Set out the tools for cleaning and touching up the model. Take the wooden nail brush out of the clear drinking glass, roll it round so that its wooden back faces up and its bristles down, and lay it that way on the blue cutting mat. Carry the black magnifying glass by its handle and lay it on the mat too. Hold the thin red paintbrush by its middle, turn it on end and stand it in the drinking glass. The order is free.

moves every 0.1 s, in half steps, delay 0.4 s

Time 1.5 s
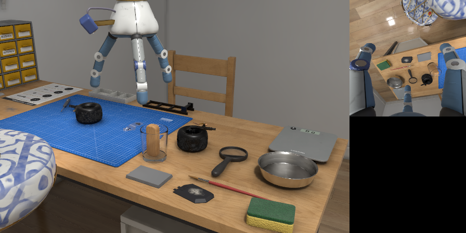C521 R478546408500600499476501597142t500418647i571541647m429541647e405452392

hold
R501504507500502500500t500502501i497498501m503498501
R500512521500506500500t500507502i491495503m509495503
R501516532500510500500t500505500i496498500m504498500
R501520537498512499500t500508502i490494503m510494503
R501522537497512501500t500498498i502501498m498501498
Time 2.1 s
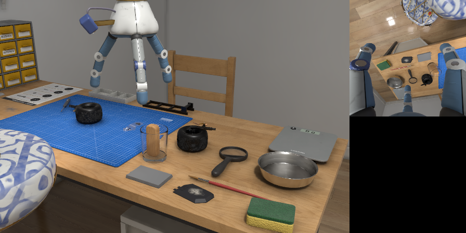C521 R478546408500600499476501597142t500418647i571541647m429541647e405452392

R501522537499512502500t500501499i500500498m500500498
R501520537500512500500t500501498
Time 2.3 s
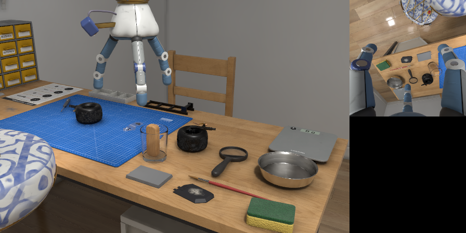C521 R478548411500600499479501598137t500422648i566538648m434538648e406452392

R500520538500512500500t500504500i499499499m501499499
R502522539500512500500t500505500i497498500m503498500
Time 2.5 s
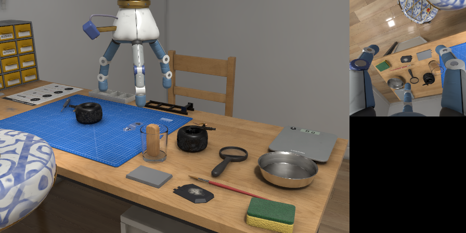C521 R478550414500600499482501598132t500425648i564537648m436537648e408452393

R503522538500512500500t500504500i498499500m502499500
R500522538500512500500t500508501i489494502m511494502
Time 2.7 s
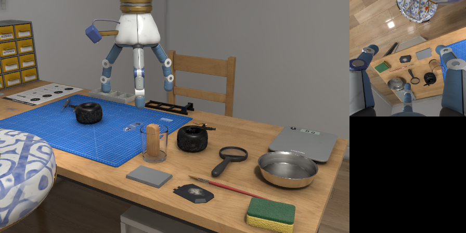C521 R478553419499600498488502599132t500425647i563537647m437537647e410452395

R500520538498512499500t500500499i498499500m502499500
R500520538498512499500t500501499i497499499m503499499
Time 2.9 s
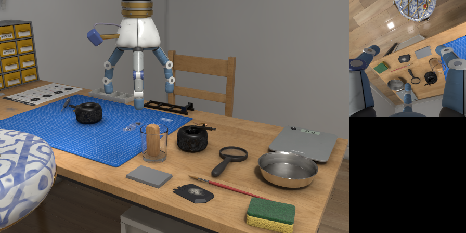C521 R478554423499600498491502600130t500427647i563536647m437536647e413453396

R501522537500512500500t500501500i499500499m501500499
R501522537500512500500t500503500i498499499m502499499
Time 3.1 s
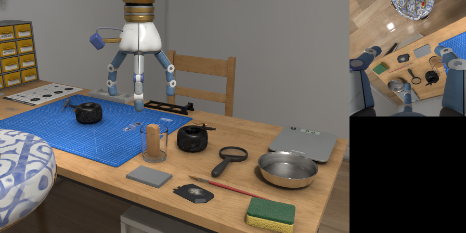C521 R479557427499600497496503600125t500430647i561535647m439535647e415454398

R503520538500512500500t500505500i496498500m504498500
R502520539500512500500i496497500m504497500
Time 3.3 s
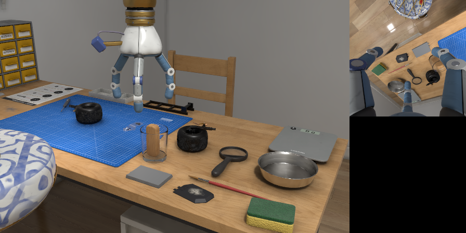C521 R479559431499600497501503600115t500433647i556532648m444532648e418454400

R500522538500512500500t500504500i496497500m504497500
R501522537500512500500t500508500i496497500m504497500
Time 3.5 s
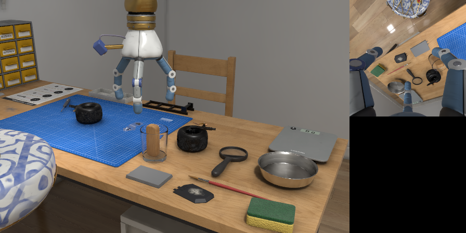C521 R479562435499600496505504600116t500433646i556533647m444533647e420455402

R501522537500512500500t500508500i496498500m504498500
R503520538498512499500t500508500i496498500m504498500
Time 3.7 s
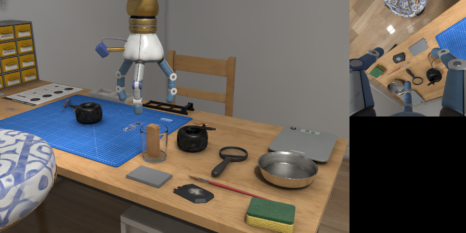C521 R479565441499600496511504599110t500436647i554532647m446532647e423457404

R502520539498512499500t500506500i496498500m504498500
R500522538500512500500t500506500i496497500m504497500
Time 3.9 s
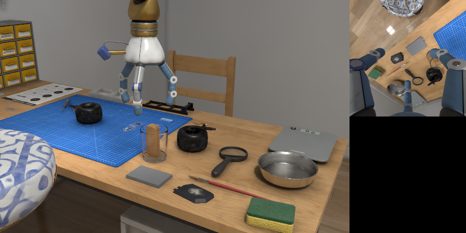C521 R479567445498600496516505599104t500439647i552530647m448530647e426458407

R501522537500512500500t500499500i496497500m504497500
R503520538500512500500t500503500i496497500m504498500
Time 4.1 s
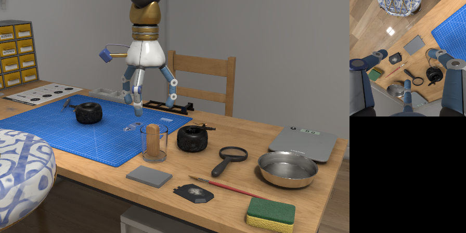C521 R479570449498600495520505598097t500445646i549528647m451528647e428460409

R502522539500512500500t500504500i496498500m505498500
R500522538500512500500i495498500m504498500
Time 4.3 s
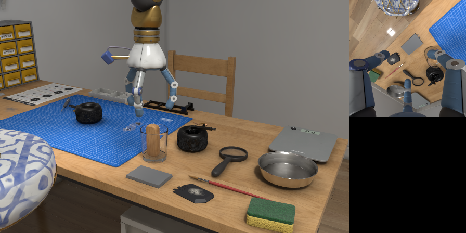C521 R480572453498600494525506597091t500449647i547527647m453527647e430461413

R501520537500512500500t500505500i495498500m504497500
R500520538500512500500t500505500i496498500m504497500
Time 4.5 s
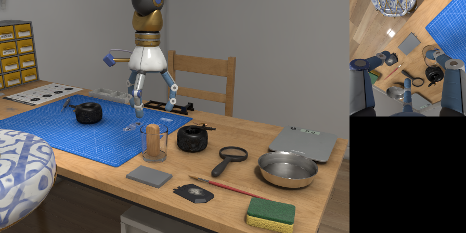C521 R480574456498600494528506596087t500450647i545526647m455526647e432463416

R500522538500512500500t500505500i496497500m504498500
R500522538500512500500t500505500i496497500m504498500
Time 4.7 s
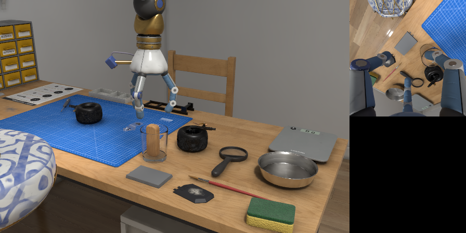C521 R480577462497600494534507594081t500453647i542524647m458524647e434466419

R503522538500512500500t500505500i496497500m504498500
R503520538498512499500t500505500i496498500m504498500
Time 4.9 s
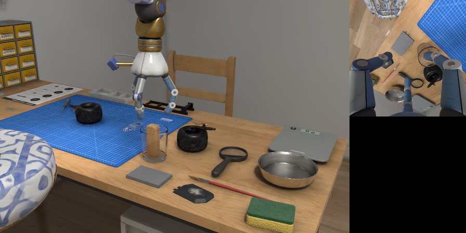C521 R480579466497600494538507592075t500455647i539523647m460523647e435468422

R501520537498512499500t500505500i495498500m504498500
R499520536500510500500t500505500i495498500m504497500
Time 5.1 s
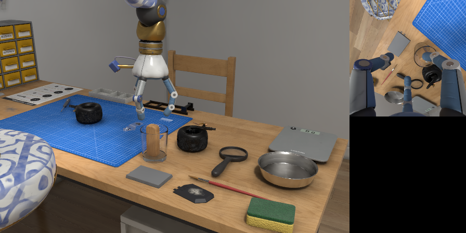C521 R480581470496600494542507590070t500458647i537522647m462522647e437470425

R501518532500510500500t500504500i495497500m504497500
R502512522500508500500m505497500
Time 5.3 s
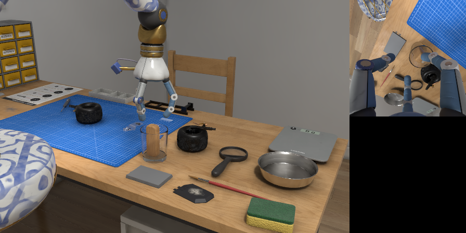C521 R481584474496600493546508588064t500461647i535520647m464520647e438473429

R500506509t500503499i496497499m504498499
Rt500508498i490494497m510495497
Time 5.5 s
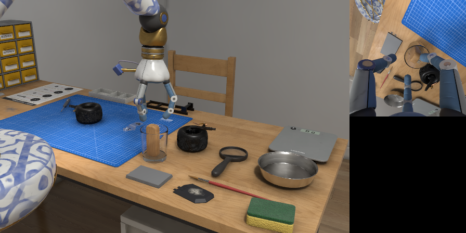C521 R481586478496600492550509586058t500465647i532519647m467519647e439476432

Rt500500501i499500500m501500500
Rt500498501i501501501
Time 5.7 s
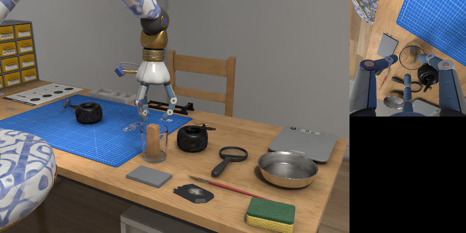C521 R481588482495600492553509584052t500467647i530517647m469517647e440479435

R502508501500498500500t500498501m498501502
R506522506500494500500i501500501
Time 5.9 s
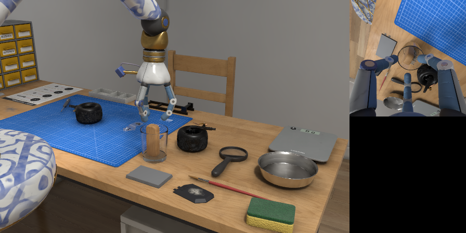C521 R481589482495600492554509584047t500469646i527516646m472516646e440480436

R506534506500494500500m501499500
R503536504
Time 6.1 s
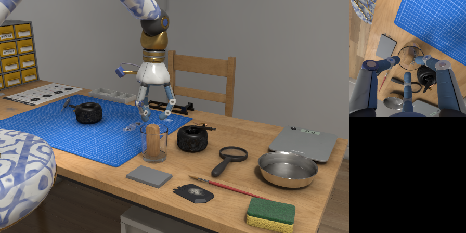C521 R481589482495600493554509584042t500471646i524514646m475515646e440480436

R502528501t500502499i498499499m503499499
R500516500t500505499i493496498m507496498
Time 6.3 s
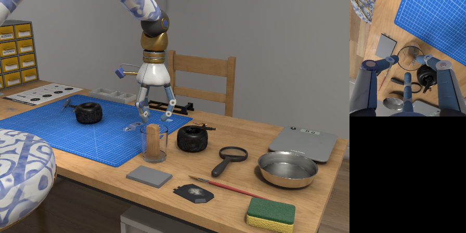C521 R481590482495600493553509584046t500469647i526515647m473516647e440480436

R500508500t500502500i497498500m502499500
R500508500t500503501i497498501m503498501
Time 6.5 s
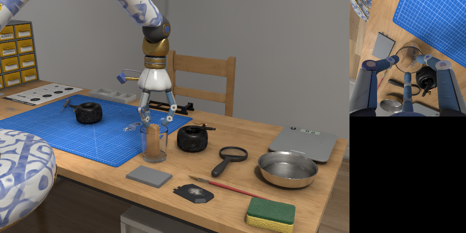C521 R482594483495600492552509585045t500470647i526515647m474515647e442483437

Rt500501500i499500500m501499500
Rt500506498i492496497m508495497
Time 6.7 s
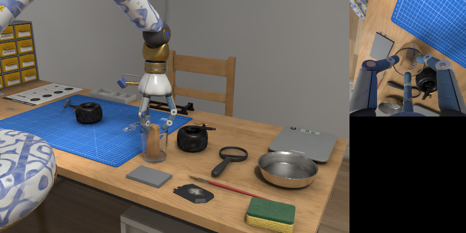C521 R482597483495600492551509585042t500471646i525515646m475515646e443484438

R498500499t500508497i491495496m510494496
R498500499500498500500t500509497i488493495m512493495
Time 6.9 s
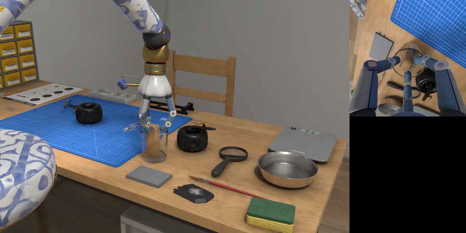C521 R482598483495600492552509585037t500473646i522513646m478513646e443485439

Rt500508497i487494495m513494495
Rt500508497
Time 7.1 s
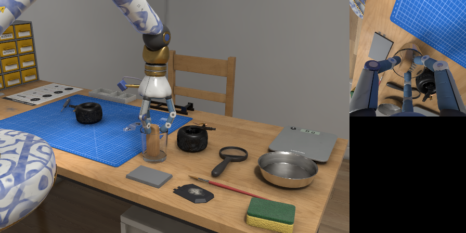C521 R482598483496600492551509585034t500474646i521512646m478512646e443485439

hold
hold
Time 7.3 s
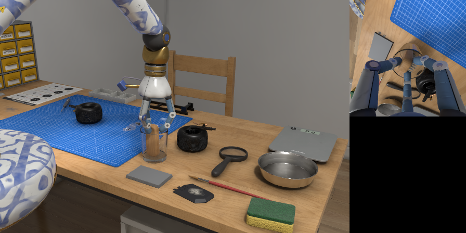C521 R482598483496600492551509585029t500477645i520511646m480511645e443485439

R500480500
R500458500
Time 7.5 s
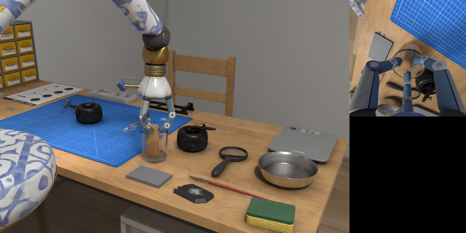C521 R482598483496600492551509586028t500478645i520510646m480510646e443485439

R500432500
R500416500
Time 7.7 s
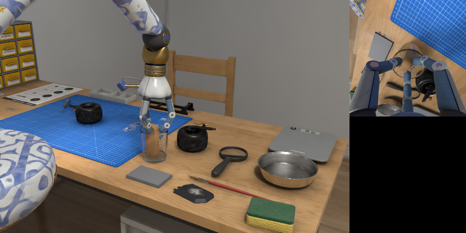C521 R482598483496600492551509586028t500478645i519511646m480510646e443485439

R493410505495492497500
R480420512490482493500
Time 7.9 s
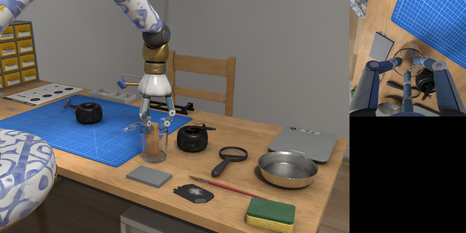C521 R482595483496600492551509586028t500478645i519511646m480510646e443484438

R464454524482468486500
R453488532476456481500
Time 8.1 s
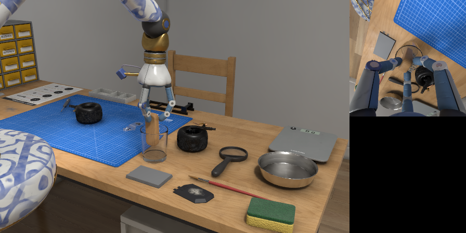C521 R482587483496600493551509586028t500478645i519511646m480510646e441481436

R449508536473452479500
R447514535473452479500
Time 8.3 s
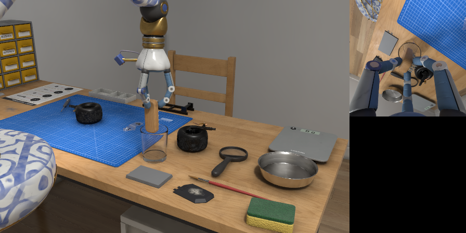C521 R481578484498600490547510588028t500478645i519511646m480510646e438477434

R450516534473452479500
R450516534474450477500
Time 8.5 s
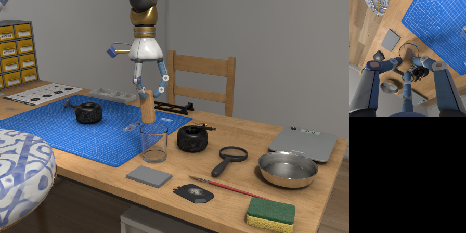C521 R477574487506598483536513592028t500478645i519511646m480510646e433475436

R448516533474450477500
R447516531474450477500i487495494m513495494
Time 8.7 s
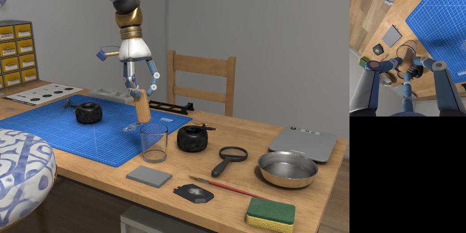C521 R471575491517595476520521596028t500478645i519511646m480510646e428476441

R449516532473452479500
R449518532473452479500
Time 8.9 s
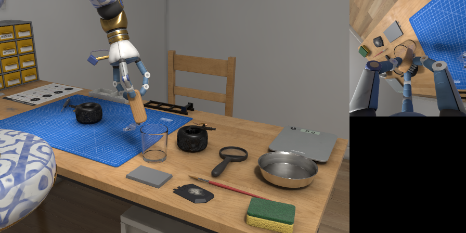C521 R466577494530591470504530595028t500478645i519511646m480510646e423479446

R454524530470454479500
R459530526467456478500
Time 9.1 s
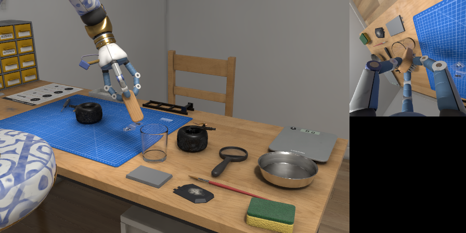C521 R461578498543585468489540591028t500478645i519511646m480510646e417481451

R465538522463460480500
R470544518458464480500
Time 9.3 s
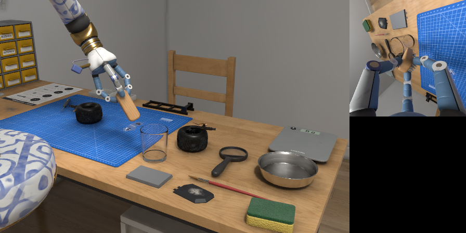C521 R456580502555577469477550583028t500478645i519511646m480511646e411484455

R477550513455466478500
R483556511455470478500
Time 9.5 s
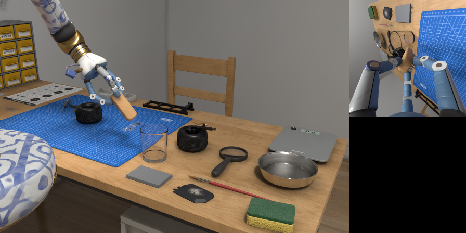C521 R451582505566569470467562571028t500478645i519511646m480511646e405487459

R484560509454472480500
R487558507458476482500
